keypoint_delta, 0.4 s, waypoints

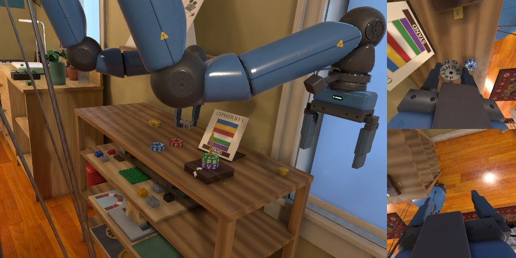R 284 193 523, 0 100 0, 63 0 -78, 94. L -4 286 956, -6 99 15, -94 0 -33, 51. Base. Camera 399, 2 31 95, 100 -8 0

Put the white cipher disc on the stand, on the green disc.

R500500500 L581448366507499484473499507 B500500500
